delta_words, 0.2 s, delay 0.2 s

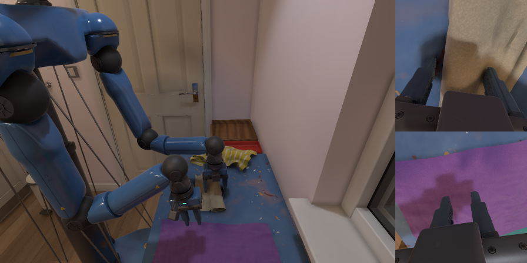R -43 591 460, 17 98 -1, 98 -17 -6, 30. L 45 662 674, 0 100 0, -100 0 -5, 73. Base. Camera 1504, -2 48 87, 100 5 0

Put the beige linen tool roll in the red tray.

L down 7 tipaway 0 close 3 B500500500
